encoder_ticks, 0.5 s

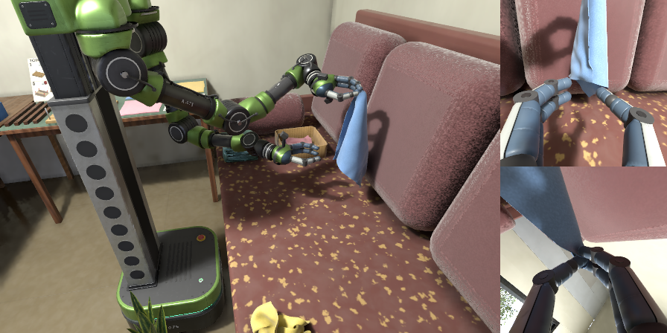R joints -23 49 66 -83 -114 -2, 764 -181 1119, 66 -75 0, 69 60 41, 0, tips 0 -3 144, 12 1 146, -12 3 147. L joints -38 11 87 54 -16 38, 647 -167 896, 98 -18 -4, -18 -98 0, 36, tips 0 27 146, 12 -26 147, -12 -26 147. Torso joints 519. Base. Camera 322 -1043 1454, 9 83 -55, 99 -14 -5
1783,2604,2797,1099,751,2029,0,0,-3,144,12,1,146,-12,3,147,1618,2173,3033,2663,1867,2479,36,0,27,146,12,-26,147,-12,-26,147,519,0,0,2048

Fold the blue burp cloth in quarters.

1783,2604,2797,1098,751,2029,0,0,20,130,12,-17,135,-12,-18,135,1618,2173,3033,2664,1867,2479,36,0,27,145,12,-26,147,-12,-26,147,519,0,0,2048
